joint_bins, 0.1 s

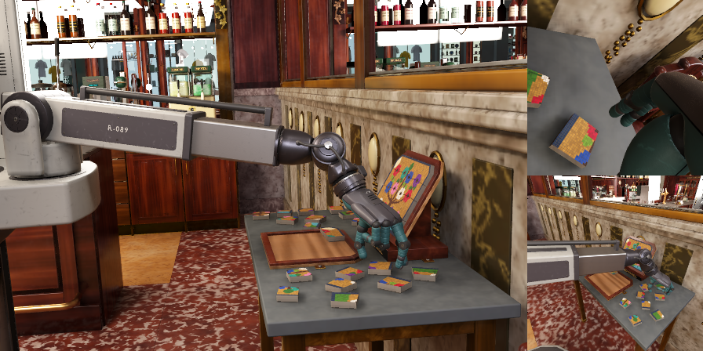R joints 21 82 155 -24 -52 43, 712 -308 69, 0 0 -100, 59 -81 0, 71, tips 15 4 122, 24 90 123, 6 90 123, -9 31 78, -18 32 70. Torso joints 597. Base. Camera 320 -1303 410, 16 97 -16, 98 -17 -4

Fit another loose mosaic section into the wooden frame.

127 125 135 127 130 130 169 128 128 128 128 127 128 128 127 128 128 128 128 128 128 128 128 128 128 128
